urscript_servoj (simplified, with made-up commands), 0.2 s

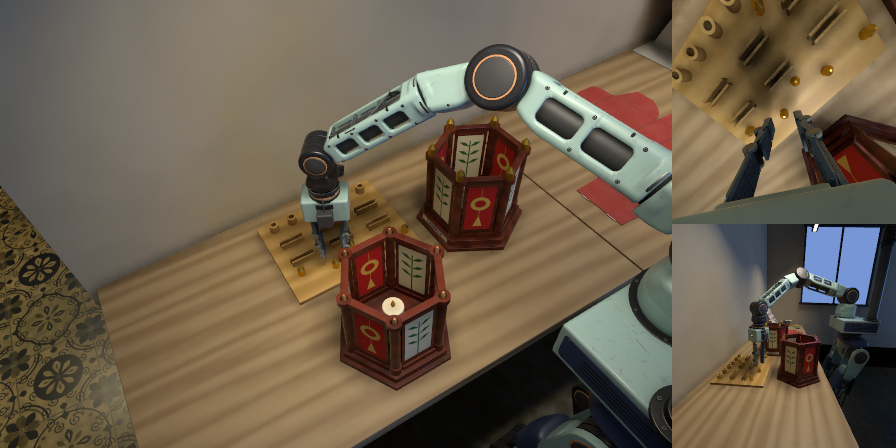R joints -11 71 36 66 -43 55 -97, 573 314 80, 0 0 -100, -51 -86 0, 36. Torso joints 431. Base. Camera -110 579 984, 61 -25 -75, -48 -87 -10
servoj([-0.1967, 1.2394, 0.6312, 1.1542, -0.7429, 0.9653, -1.6999])
rq_move(188)
set_torso([0.431])
set_base([0.000, 0.000, 0.0000])

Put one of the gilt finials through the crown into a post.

servoj([-0.1954, 1.2379, 0.6310, 1.1566, -0.7433, 0.9630, -1.6991])
